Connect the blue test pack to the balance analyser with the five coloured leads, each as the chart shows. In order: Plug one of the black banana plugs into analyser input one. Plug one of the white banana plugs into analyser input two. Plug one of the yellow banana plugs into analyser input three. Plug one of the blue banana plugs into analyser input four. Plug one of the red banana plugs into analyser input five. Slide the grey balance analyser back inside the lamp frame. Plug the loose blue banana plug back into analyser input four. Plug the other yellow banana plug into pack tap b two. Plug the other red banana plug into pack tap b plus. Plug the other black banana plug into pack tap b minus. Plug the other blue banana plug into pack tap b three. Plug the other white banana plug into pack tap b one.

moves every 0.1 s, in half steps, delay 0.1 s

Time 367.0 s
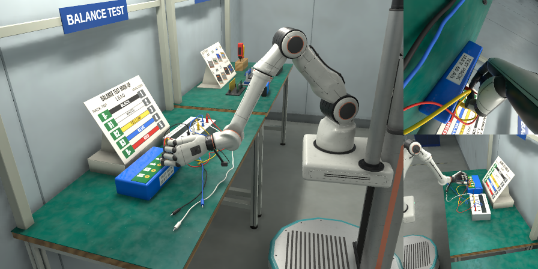C525 R452666566421521558441502419000t522551655i526580657m509564589r485561579l468560572e577560566

R517488491500498500500t501494500i499508499m500498506r500497504l501498505
R531484481500496498500t502496500i499508499m500497510r500498504l500498504
R544472473500494500500i499505499m500497510r500497509l501497508
R549458468498494500500i500501500m499500509r500499506l501499504
R546446468490500504500i500499500m499501507
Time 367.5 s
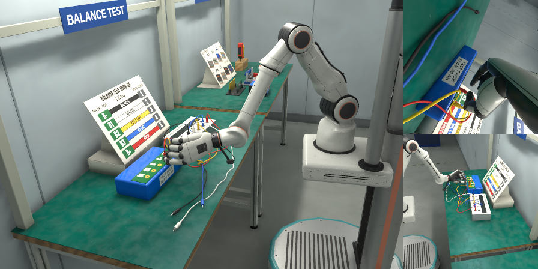C525 R461660560419522555445502417008t524546654i525588656m509561600r485558588l469556579e585554565

R534438472483510505500m500500503r500500503l501500502
R524444472474516502500m500500503
R519456467466520501500r500500503l500500502
R518470461462524500500i500499500r500500503l500500502
R519474454459524498500l500500502
